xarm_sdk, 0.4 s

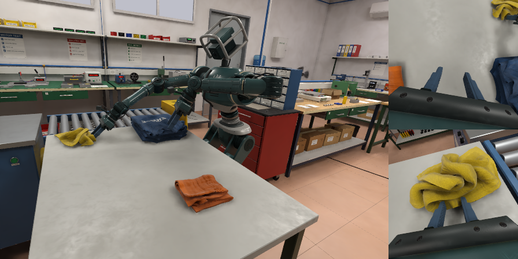R 767 -172 819, 72 0 -69, 1 -100 2, 36. L 490 247 980, 47 -17 -87, -35 -94 0, 50. Base. Camera 868 1070 1274, -49 -81 -33, -86 50 6
right.set_servo_cartesian([766.7, -171.7, 818.8, 178.7, -46.2, 1.4])
right.set_gripper_position(282)
left.set_servo_cartesian([489.7, 247.5, 980.2, 180.0, -30.0, -20.4])
left.set_gripper_position(390)
base.move(0.0, 0.0, 0.0)

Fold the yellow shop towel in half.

right.set_servo_cartesian([767.3, -175.6, 813.9, 178.4, -45.5, 1.6])
right.set_gripper_position(231)
left.set_servo_cartesian([490.3, 247.2, 980.0, 180.0, -30.0, -20.4])
base.move(-0.1, -0.1, 0.0)
